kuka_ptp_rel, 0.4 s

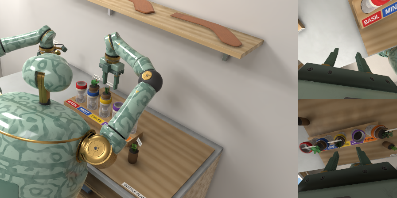R joints 143 16 -103 81 -92 116 37, 508 -53 244, 0 0 -100, -23 -97 0, 55. L joints 126 56 -90 99 -124 134 -57, 510 307 175, 0 0 -100, -80 -60 0, 54. Torso joints 207. Base. Camera -562 -595 929, 81 26 -52, 39 -91 15

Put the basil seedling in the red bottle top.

R: PTP_REL {A1 5.96, A2 17.31, A3 0.07, A4 20.97, A5 1.72, A6 0.39, A7 3.66}
L: PTP_REL {A1 -4.83, A2 -4.91, A3 3.93, A4 -8.81, A5 -6.36, A6 2.84, A7 37.71}
